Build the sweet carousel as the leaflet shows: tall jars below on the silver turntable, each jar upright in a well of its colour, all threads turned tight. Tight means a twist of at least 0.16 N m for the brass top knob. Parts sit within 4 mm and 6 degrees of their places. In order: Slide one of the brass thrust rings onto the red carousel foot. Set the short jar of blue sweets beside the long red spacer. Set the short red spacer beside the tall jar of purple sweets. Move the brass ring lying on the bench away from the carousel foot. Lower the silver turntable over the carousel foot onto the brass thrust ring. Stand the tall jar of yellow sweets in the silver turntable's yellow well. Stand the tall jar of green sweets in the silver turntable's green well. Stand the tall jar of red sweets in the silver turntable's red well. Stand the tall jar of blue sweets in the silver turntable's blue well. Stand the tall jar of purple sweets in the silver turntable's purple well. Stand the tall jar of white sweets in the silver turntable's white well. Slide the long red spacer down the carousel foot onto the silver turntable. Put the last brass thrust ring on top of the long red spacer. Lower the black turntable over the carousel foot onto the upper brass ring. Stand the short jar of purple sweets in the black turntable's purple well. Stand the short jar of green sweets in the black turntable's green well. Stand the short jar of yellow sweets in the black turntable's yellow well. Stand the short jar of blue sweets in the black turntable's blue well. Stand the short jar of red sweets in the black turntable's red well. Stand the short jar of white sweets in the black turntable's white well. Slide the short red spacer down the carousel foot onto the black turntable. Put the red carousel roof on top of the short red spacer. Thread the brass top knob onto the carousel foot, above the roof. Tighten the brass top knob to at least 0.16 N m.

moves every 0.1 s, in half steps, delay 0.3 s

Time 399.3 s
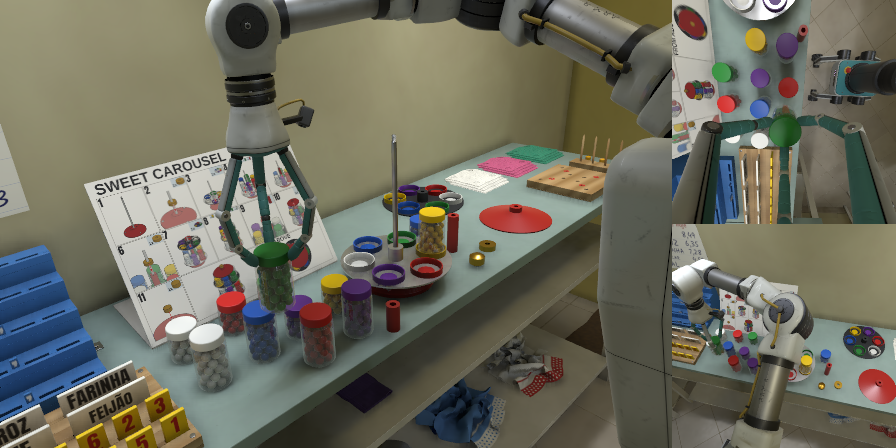C524 R474580409500600499523499403043t500474699i524515699m474516699e556501443

R510514645
R510514645
R512514645
R515512644
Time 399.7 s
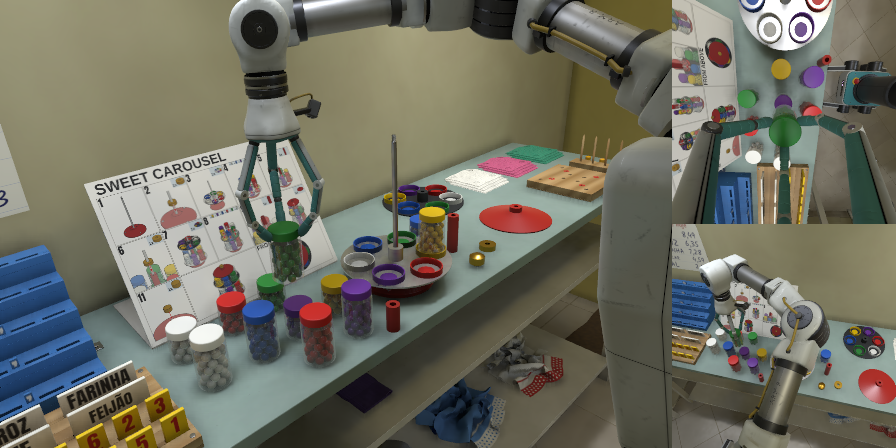C524 R475582432500600499523499403043t500474699i524515699m474516699e563505449

R523512641m522488493
R533514637
R554514629
R577514617
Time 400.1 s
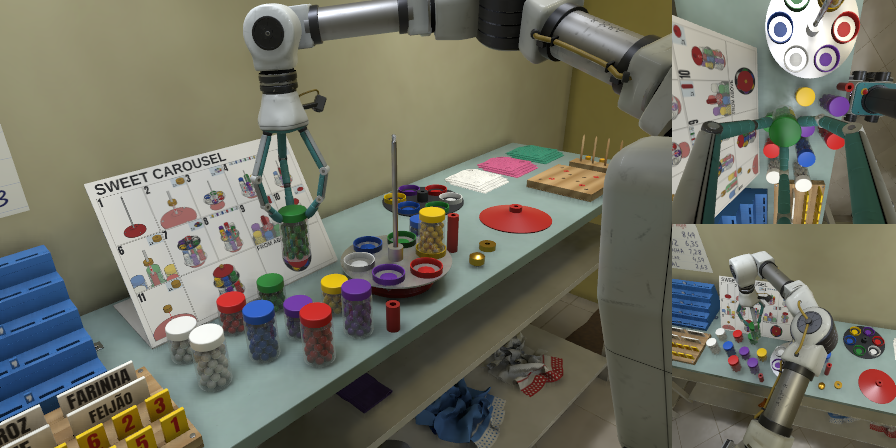C524 R477584455500600499523499403043t500474699i524515699m474515699e566509453

R602512596
R620510575e607502534
R633508550
R640506534
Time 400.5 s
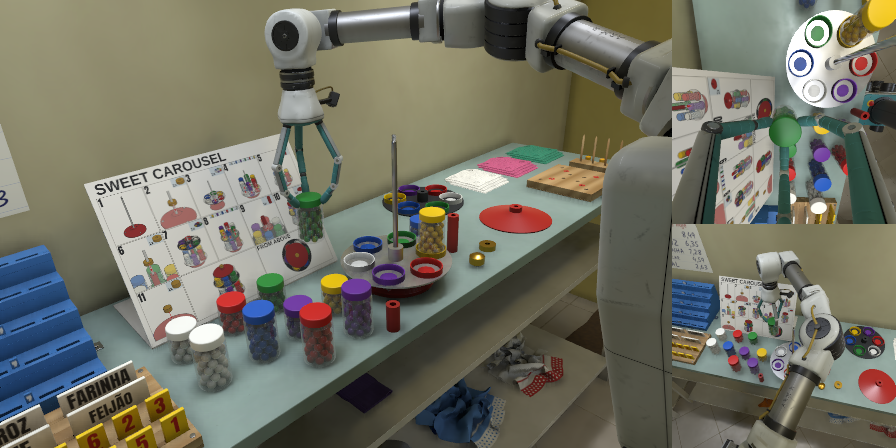C524 R484587476500600499523499403043t500475699i524515699m474516699e572514457

R646508521
R643508518
R624516511
R599520509
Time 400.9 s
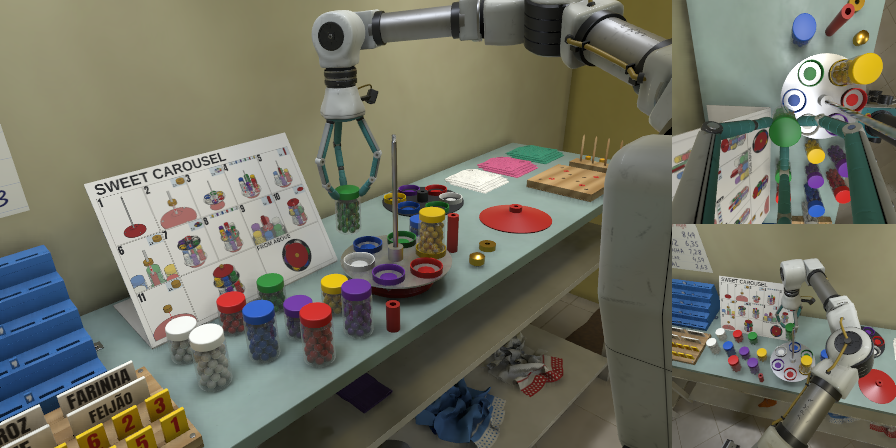C524 R504589487500600500523500403043t500475699i524515699m474516699e590513462

R562518503m522489493
hold
hold
hold
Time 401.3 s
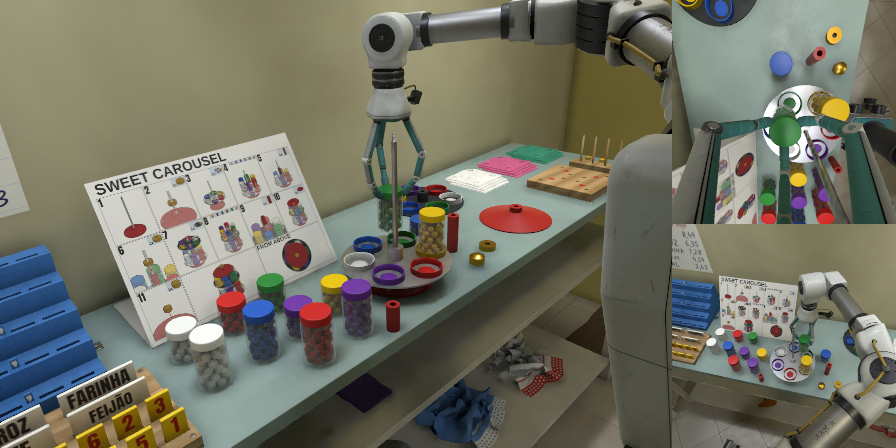C524 R524592490500600500523500403043t500475699i524515699m474516699e610515464

R502498496
hold
R501498498
R500506500
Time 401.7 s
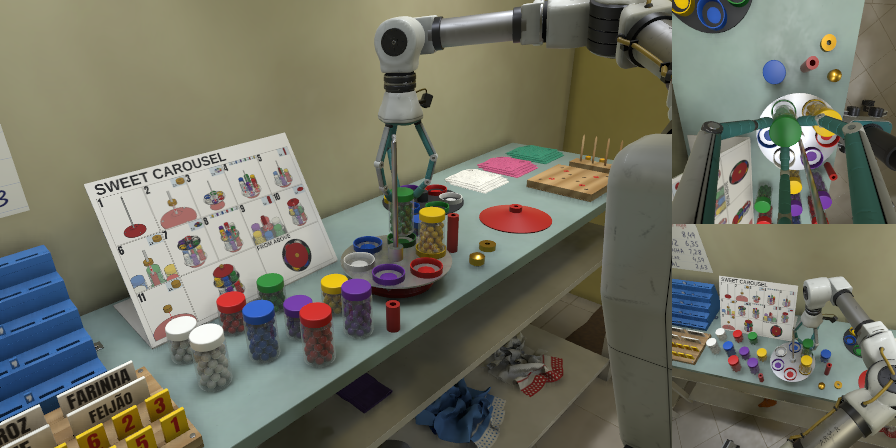C524 R528593490500600500523500403043t500475699i524515699m475516699e613516464

R500514500
R500522500
R500526500
R499526497
R499524497t501515496i477489492m521487493
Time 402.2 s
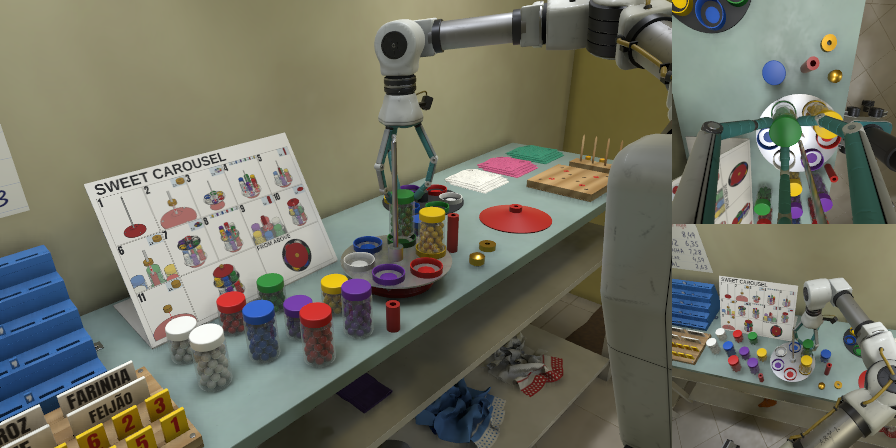C524 R528595491500600500523500403043t500475699i524515699m475516699e613516464

R500516496
R502508496502502501500
hold
Ri479488493m522489494
